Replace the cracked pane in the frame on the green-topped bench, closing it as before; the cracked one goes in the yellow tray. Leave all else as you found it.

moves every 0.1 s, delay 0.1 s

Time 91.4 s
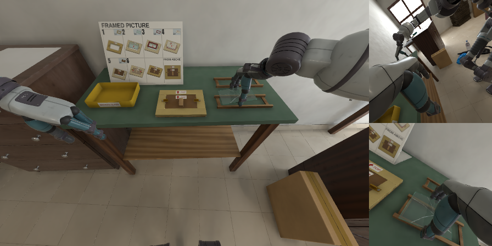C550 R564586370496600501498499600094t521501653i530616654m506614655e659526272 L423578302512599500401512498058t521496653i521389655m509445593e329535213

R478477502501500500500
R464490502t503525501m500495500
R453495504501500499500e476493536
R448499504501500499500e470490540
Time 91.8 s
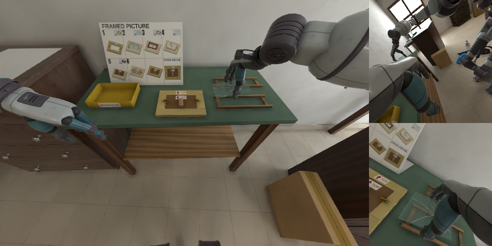C550 R553579371496600502499498600094t521501654i530616654m506613655e655524278 L423579302512599500401512498058t521496653i521389655m509445593e329535213

R447498503e468491539
R447497503502500500500e466494538
R448500502e463494537
R448500502e462495535
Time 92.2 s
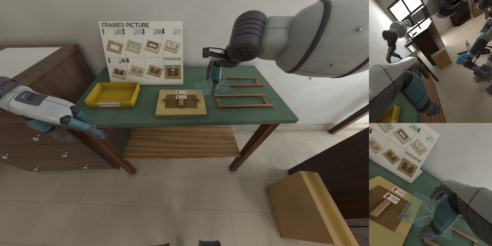C550 R530577373496600504499496600094t522501654i530616654m505613655e641519295 L423578301512599500401512498058t521496653i521389655m509445593e329535213

R448498503501499499500e459495534
R448500503502499499500e458496532
R448499503502500500500e456497530
R449499503e454498528
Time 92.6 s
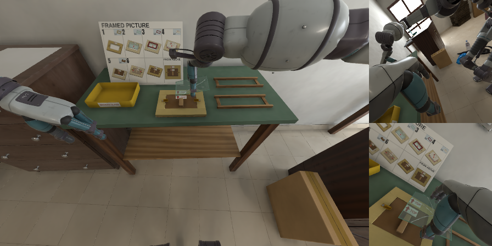C551 R507578374498600506498494600094t522501654i530616654m505613655e623517310 L423579302512599500401512498058t521496653i521389655m509445593e329535213

R448499502502500500500e455496525
R448498503e452495523
R448499503e451498521
R448499502502500500500e450500519
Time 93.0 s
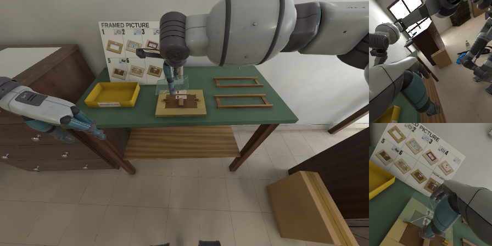C550 R485577376498600507499493600094t522501654i530616654m505613655e603515322 L423578302512599500401512498058t521496653i521389655m509445593e329535213

R448498502e450498516
R448499503502499500500e451498513
R448497503502499500500e449499511
R449500502502500499500e449501509
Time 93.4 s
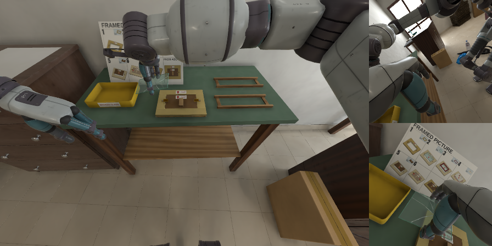C551 R462577377498600509498491600094t522501654i530616654m505613655e581515329 L423578302512599500401512498058t521496653i521389655m509445593e329535213

R449500503e447502507
R448498504502500500500t501525500m501496500e448501504
R448499503e450500501
R448498502502500501500e450502499
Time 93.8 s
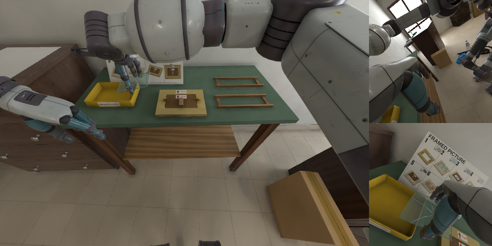C551 R440576378500599511498489599094t522501654i530616654m506613655e558515332 L423578301512599500401512498058t521496653i521389655m509445593e329535213

R448500502503500500500e448504497
R448500503e448515496
R452498503e453521495
R471500502e471514496
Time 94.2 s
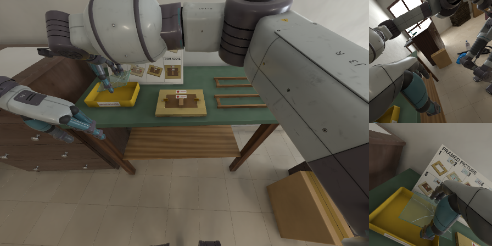C551 R417575380500599512498488599094t521501654i530616654m506613655e535517331 L423578301512599500401512498058t521496653i521389655m509445593e329535213

hold
R501499501502499501500
hold
hold
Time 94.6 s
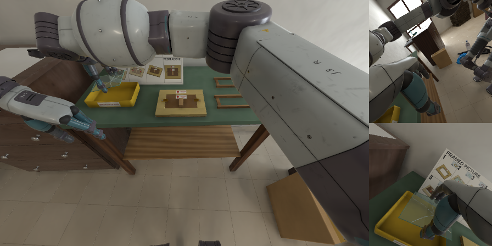C550 R412575380500599514498486599094t521501654i530616654m506613655e528521330 L423578302512599500401512498058t521496653i521389655m509445593e329535213

hold
hold
hold
R501511501501500501500
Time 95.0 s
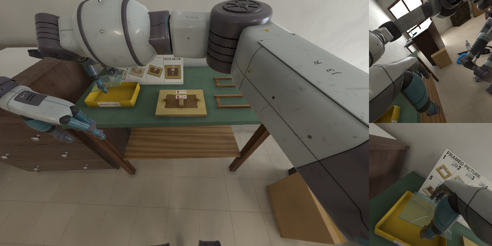C551 R412575380500599514498486599094t521501654i530616654m506613655e528521330 L423578301512599500401512498058t521496653i521389655m509445593e329535213

R501523501e504528502
R501529501501500501500e503534502
R501527501e501523501
R501521500e500512501
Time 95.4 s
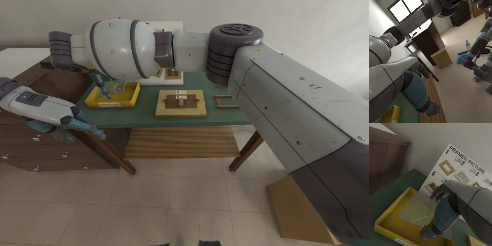C551 R413585381498599515498485599094t521501654i530616654m506613655e529530330 L423579302512599500401512498058t521496653i521389655m509445593e329535213

R500513499
R500510499
R500508500
R500506501
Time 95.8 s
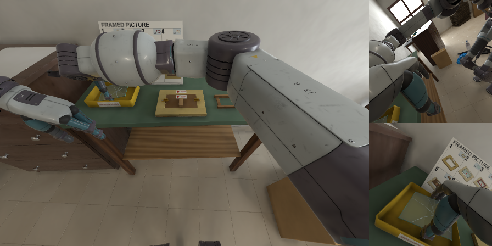C550 R413591381498599516498484599094t521501654i530616654m506613655e529534331 L423578301512599500401512498058t521496653i521389655m509445593e329535213

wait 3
Rt501512501i499490501m500498500
Rt499500500i500499500m500499500
Rt500499500i500501500m500501500
hold
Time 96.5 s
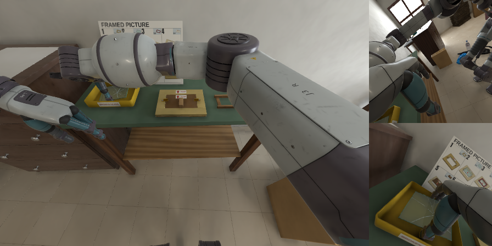C551 R413592381498599515498484599096t521499653i530617654m506614655e529535331 L423578301512599500401512498058t521496653i521389655m509445593e329535213

Rt500501500i500501500m500502500
Rt500500501i500501500
Rt500497500i500504500m500504500
Rm500504500
Ri500502500
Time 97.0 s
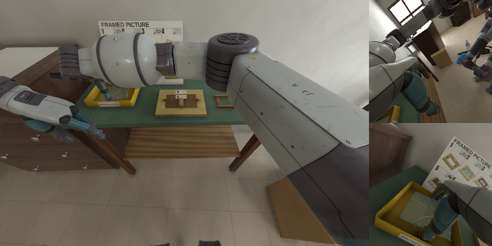C551 R413592381498599515498484599101t521497654i530620654m506617655e529535331 L423578301512599500401512498058t521496653i521389655m509445593e329535213

Rt501500500i500499500m500503500
hold
hold
R500499500t500503500i500496500m500497499
R500496500t500506500i500493500m500494499
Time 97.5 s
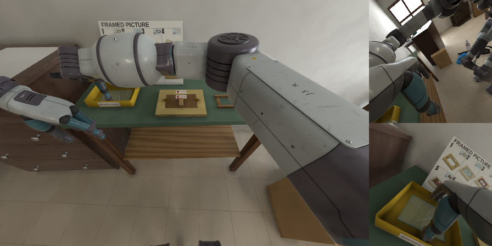C550 R413591381498599516498484599105t522496653i530621654m506620655e529535331 L423578301512599500401512498058t521496653i521389655m509445593e329535213

R500488500t500509500i500490501m500491500
R500479500499500499500t499510500i500489500m500490500
R500473499t499509500i500495500m500495500e498483499
R500470495498500499500t500503500i500497500m500495500e499480499
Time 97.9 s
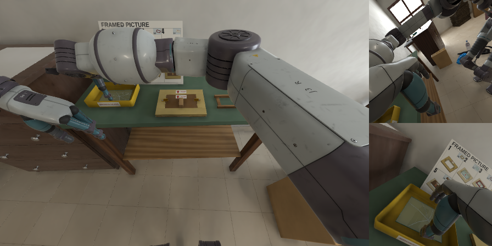C551 R413586381499599515498485599086t522505654i530610655m506611655e529533331 L423578301512599500401512498058t521496653i521389655m509445593e329535213

R500467485t500503500i500498500m500496500e500479499
R500468474t500501500i500497500m500499500
R500466468t500509500i500492500m500497500
R500471468t500501500i500499500m500499500
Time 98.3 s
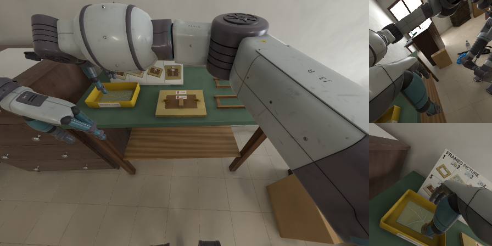C551 R413574375499599514498486599076t521510654i530606655m506606654e529525330 L423579302513599500401513498058t521496653i521389655m509445593e329535213

R500481481t500505500i500497500m500497500
R500494494t500497500i500503500m499500500
Rm500501500
Rm500501500
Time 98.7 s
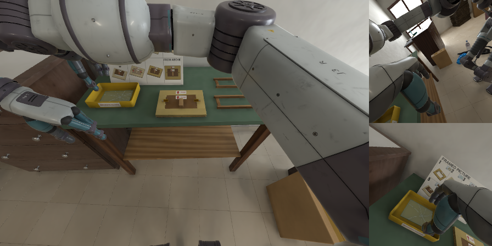C550 R413565366499599514498486599069t521514654i530603655m506604654e530521330 L423579302513599500401513498058t521496653i521389655m509445593e329535213

hold
hold
hold
hold
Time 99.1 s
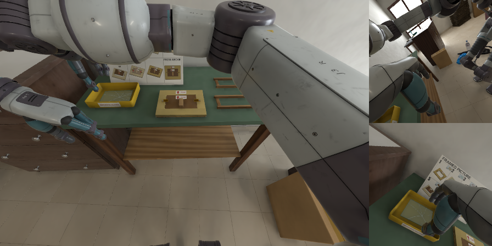C550 R413566366500599513498487599073t521511654i530605655m506605654e529521330 L423579302512599500401512498058t521496653i521389655m509445593e329535213

hold
hold
hold
hold
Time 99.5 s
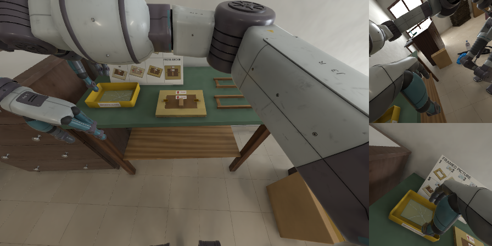C551 R413566366500599513498487599073t521511654i530605655m506605654e529521330 L423579302512599500401512498058t521496653i521389655m509445593e329535213

hold
hold
hold
hold
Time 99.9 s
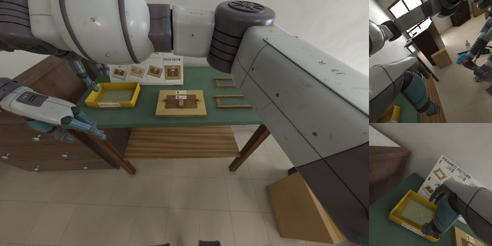C550 R413566366500599513498487599073t521511654i530605655m506605654e529521330 L423579302512599500401512498058t521496653i521389655m509445593e329535213

done
